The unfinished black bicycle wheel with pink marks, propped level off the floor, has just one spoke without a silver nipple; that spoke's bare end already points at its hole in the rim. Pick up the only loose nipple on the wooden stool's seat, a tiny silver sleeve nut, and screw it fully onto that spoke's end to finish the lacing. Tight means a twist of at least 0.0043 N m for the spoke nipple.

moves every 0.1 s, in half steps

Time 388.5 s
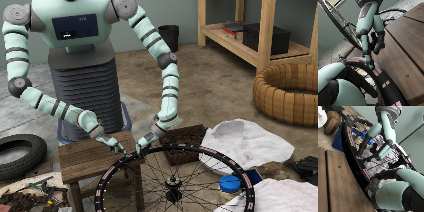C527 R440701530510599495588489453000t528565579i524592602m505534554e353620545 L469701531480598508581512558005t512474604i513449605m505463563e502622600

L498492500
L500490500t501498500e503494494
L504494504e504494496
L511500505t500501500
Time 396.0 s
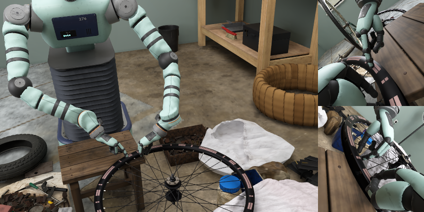C527 R440701530510599495588489453000t528565579i525593602m505534554e353620545 L471702532480598508581512558004t513473604i513449605m505463563e503621600

hold
Lt500501500
Ri498495502
hold
L500498502
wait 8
Ri499495501
hold
Ri499494501
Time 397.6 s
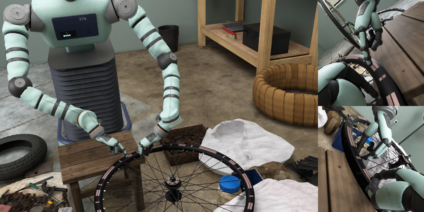C527 R440701530509599495588489453000t528565579i524593601m505534554e353620545 L471703532480598509581512558004t513473604i513449605m505463563e502622600

hold
Ri499493502
Ri500495502
hold
hold
Ri500495503
Ri499494503
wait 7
Ri499495502
hold
Ri499495501
hold
hold
Ri498494502
hold
hold
hold
Ri499494502
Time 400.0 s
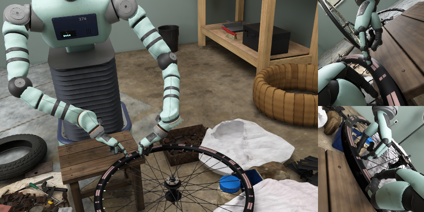C527 R440701530510599495588489453000t528565579i524592602m505534554e353620545 L471702532480598508581512558005t513473604i513449605m505463563e502622600

hold
hold
Ri499493503
hold
Ri500494502
hold
hold
hold
hold
Ri499495502
hold
hold
hold
hold
hold
Ri499495502
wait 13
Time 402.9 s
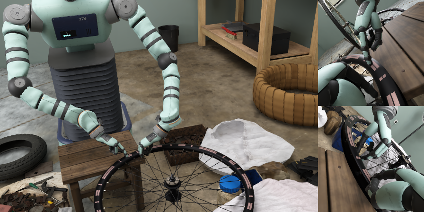C527 R440701530510599495588489453000t528565579i524592602m505534554e353620545 L471702532480598509581512558005t513473604i513449605m505463563e502622600

hold
hold
hold
Ri498494501
hold
hold
Ri499493502
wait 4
Ri499493503
hold
hold
Ri500495502
Ri500496502
hold
hold
Ri499496502
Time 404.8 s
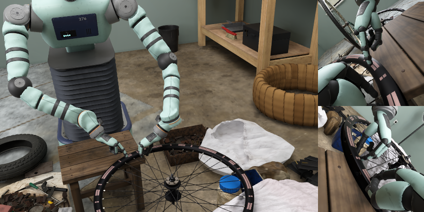C527 R440701530510599495588489453000t528565579i524592602m505534554e353620545 L471702532480598509581512558005t513473604i513449605m505463563e502622600

Ri499496501
Ri499497501
hold
Ri499495502
Ri499495502
hold
Ri499496501
Ri499495501
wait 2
Ri499494502
hold
Ri499494503
Ri499493503
Ri499494503
Ri499494502 L496498500
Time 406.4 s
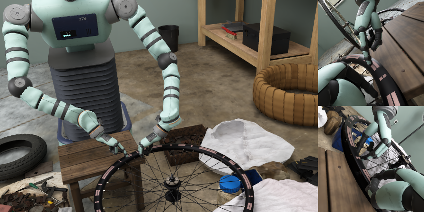C527 R440701530510599495588489453000t528565579i524592602m505534554e353620545 L471702532480598509581512558005t513473604i513449605m505463563e502622600

L492500499
Ri499495502 L488500497
L488498497
L492494497
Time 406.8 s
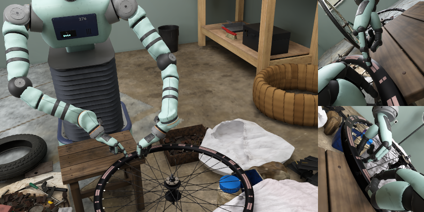C527 R440701530510599495588489453000t528565579i524592602m505534554e353620545 L469703532480598509581512558005t513474604i513449605m505463563e501622599

L496492498t500499500
Ri499494501 L498490500
L498490502
Ri499496501 L498492500t501497500
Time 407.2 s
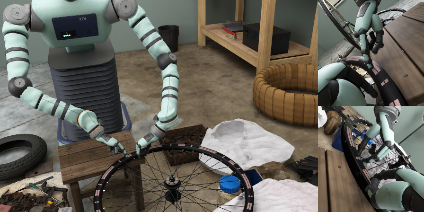C527 R440701530510599495588489453000t528565579i524592602m505534554e353620545 L469702531480598509581512558006t512474605i513449605m505463563e501622599

Ri499495501 L496492498
hold
Ri500495502 L494494499
Ri500494502 L492496499t501497499
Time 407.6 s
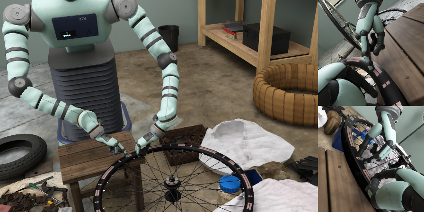C527 R440701530510599495588489453000t528565579i524592601m505534554e353620545 L468701531480598508581512558006t512474605i513449605m505463563e502621599

L494496499
Ri500494502 L494494499
Ri500495502 L494494499t501497499
L498492500
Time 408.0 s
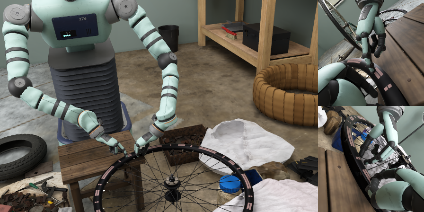C527 R440701530510599495588489453000t528565579i524592602m505534554e353620545 L467700531480598509581512558005t512474605i513449605m505463563e502621599

L502490502
Ri500494502 L513494507
L519502510t501500500
L515512508t500502500
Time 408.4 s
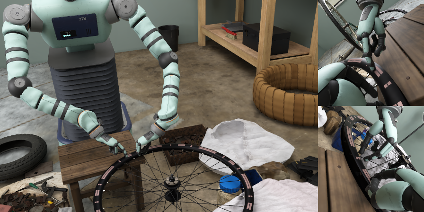C527 R440701530510599495588489453000t528565579i524592602m505534554e353620545 L470700532480598508581512558002t513471604i513449605m505463563e503621600

Ri500494503 L505518506
L494512501
L487500495
Ri500496502 L492494497t500500501
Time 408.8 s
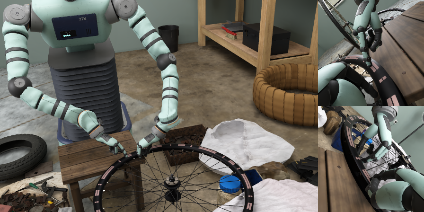C527 R440701530510599495588489453000t528565579i524592603m505534554e353620545 L469703532480598509581512558004t513473604i513449605m505463563e500622599

L496492500
Ri500495502 L498492500
Ri500496501 L498492500
Ri500495501 L498492500
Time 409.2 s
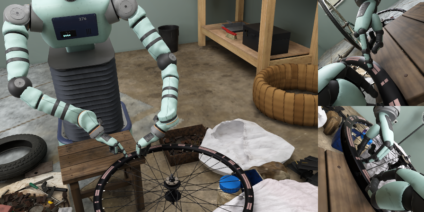C527 R440701530510599495588489453000t528565579i524592603m505534554e352620545 L469702531480598509581512558006t512475605i513449605m505463563e501622599

Ri500496501 L496492500t501497499
Ri500496501 L496492498
Ri500496501 L494494499
L494496499
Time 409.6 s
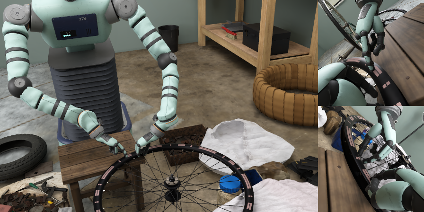C527 R440701530510599495588489453000t528565579i524592602m505534554e353620545 L468701531480598509581512558005t512474605i513449605m505463563e502622600

L494496499
L494494499t501497499
L494494499
L498492500
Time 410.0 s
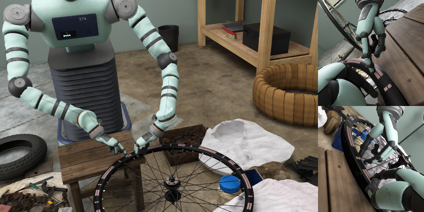C527 R440701530510599495588489453000t528565579i524592602m505534554e353620545 L467700531480598509581512558006t512475605i513449605m505463563e502622599

L502490502t501496499
L513494507t501495499
L519502510t500500501e506496499
L517510508e497500494
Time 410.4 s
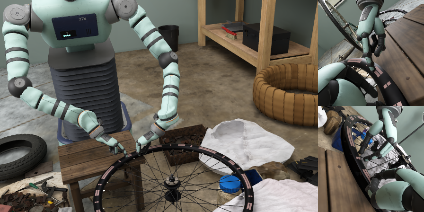C527 R440701530510599495588489453000t528565579i524592602m505534554e353620545 L470700532480598508581512558002t513471604i513449605m505463563e503621600

L511512505
L502506504t500501500
hold
hold
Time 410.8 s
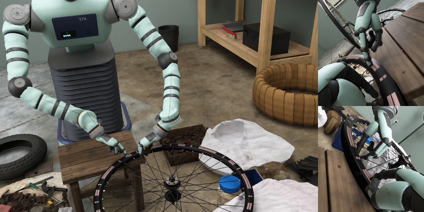C527 R440701530510599495588489453000t528565579i524592602m505534554e353620545 L471702532480598508581512558004t513473605i513449605m505463563e502621600

hold
L496500500
R500506500 L492502499
L488500497
R498506502 L485498496
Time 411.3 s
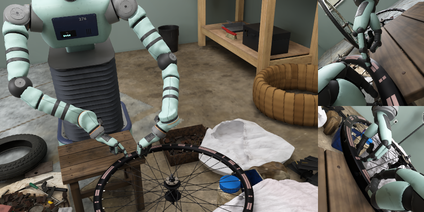C527 R440701530510599495588489453000t528565579i524592602m505534554e353620545 L469703532480598509581512558004t512473605i513449605m505463563e501622599

L490496497
L496492498
Ri499496502
L498492500
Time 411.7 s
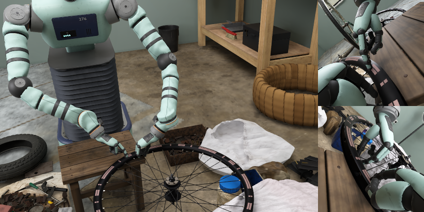C527 R440701530510599495588489453000t528565579i524592602m505534554e353620545 L468702531480598509581512558007t512475605i513449605m505463563e501622599

L498490500t502497499
Ri500496501 L498490498t502496499
L496494498t502495499
L494494499t502495499
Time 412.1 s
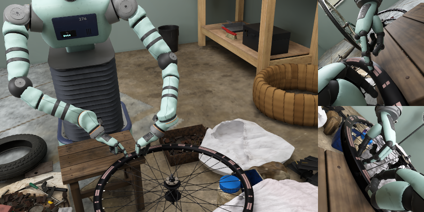C527 R440701530510599495588489453000t528565579i524592602m505534554e353620545 L468701531480598508581512558007t512476605i513449605m505463563e502621599

L492494499t502494499
L492496499
L492496499
L494494499
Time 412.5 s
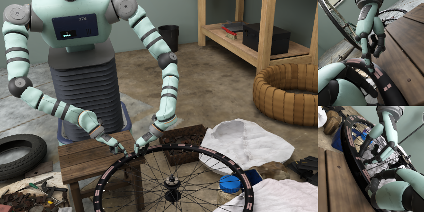C527 R440701530510599495588489453000t528565579i524592602m505534554e353620545 L467700531480598509581511558006t513475605i513449605m505463563e502621599

L496492498t501494498
L500490502
L511492507t502492498
L519498510t501495499
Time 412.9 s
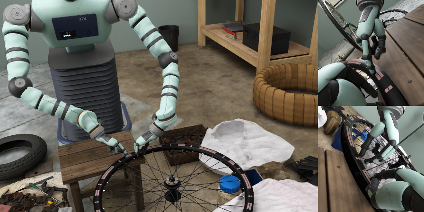C527 R440701530510599495588489453000t528565579i524592602m505534554e353620545 L468700531480598508581512558002t513470603i513449605m505463563e503621600

Ri500496502 L517510508t500502501
L506518503t499504501
L494514499
L486504498
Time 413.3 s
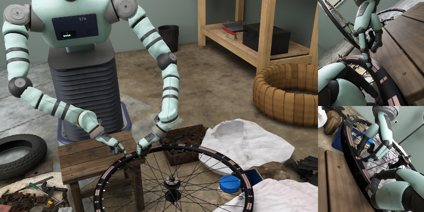C527 R440701530510599495588489453000t528565579i525592602m505534554e353620545 L469703532480598509581512558004t513472604i513449605m505463563e501622599

Ri499496501 L490496497
L496492498
L498490500
Lt501497500
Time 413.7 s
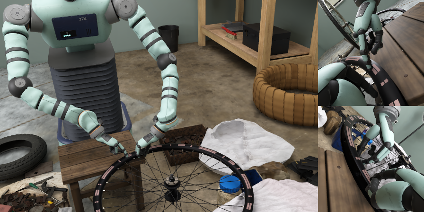C527 R440701530510599495588489453000t528565579i524592602m505534554e353620545 L468702531480598509581512558007t512475605i513449605m505463563e501622599

L498492500
L496492500
L496492498t501495499
L494494499t502494499
